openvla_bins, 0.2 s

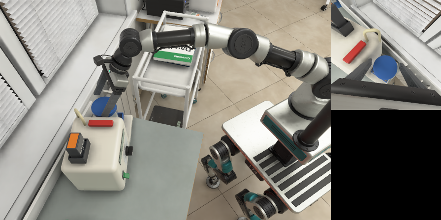R -241 -28 937, -48 68 56, -41 -73 54, 103. Camera 1808, -1 -59 -81

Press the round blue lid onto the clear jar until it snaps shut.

128 128 128 128 128 128 204
